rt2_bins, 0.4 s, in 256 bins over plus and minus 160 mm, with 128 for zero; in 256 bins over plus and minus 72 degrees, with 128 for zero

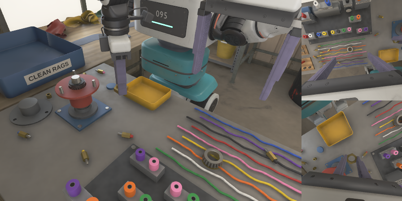R 404 50 982, 0 0 -100, 58 82 0, 37. L 380 340 1118, 0 0 -100, 0 -100 0, 128. Base. Camera 740 432 1326, -62 -49 -62, -63 77 2

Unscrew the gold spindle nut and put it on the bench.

0 122 140 64 128 128 118 253 128 128 128 128 128 128 0 128 128 128
